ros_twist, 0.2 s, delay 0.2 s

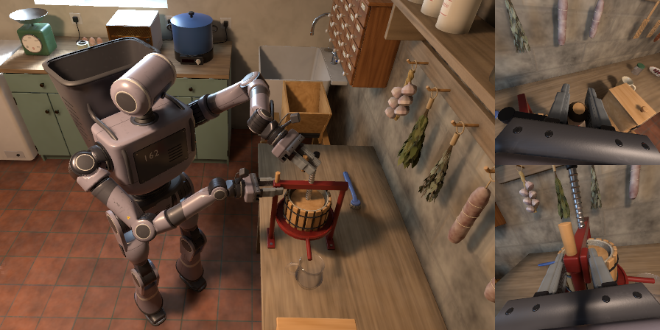R 536 206 299, 57 82 -7, 82 -58 0, 38. L 664 198 479, 88 21 -42, 23 -97 0, 28. Camera 1098 -531 1195, -52 54 -66, 70 71 3

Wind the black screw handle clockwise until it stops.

right_twist: {linear: {x: 0.000, y: 0.000, z: 0.000}, angular: {x: 0.00, y: 0.00, z: 0.00}}
right_gripper: {position: 0.000}
left_twist: {linear: {x: -0.217, y: 0.090, z: -0.007}, angular: {x: 0.00, y: 0.00, z: 0.00}}
left_gripper: {position: 0.023}
